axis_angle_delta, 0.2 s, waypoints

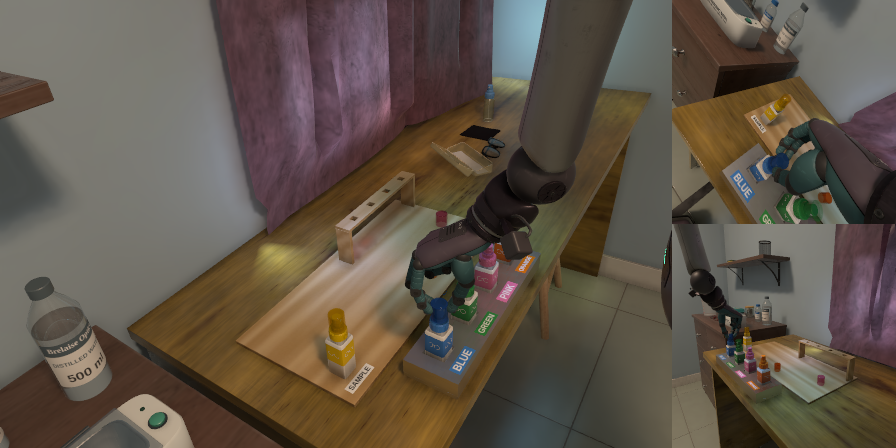R 401 134 129, -1 0 -100, 93 37 -1, 16, tips 16 33 124, 24 64 125, 6 63 125, -10 43 56, -22 42 51. Base. Camera 157 647 635, 54 -65 -54, -81 -59 -9

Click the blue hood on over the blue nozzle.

position: 0.0 0.0 -1.4; rotation: -0.13 -0.82 -0.56 0.1; gripper: 0.2; thumb: 0.1 2.1 -0.8; index: -0.1 -1.0 -0.3; middle: 0.0 -1.1 -0.5; ring: 0.0 0.0 0.0; little: 0.0 0.0 0.0
base: 0.0 0.0 0.0
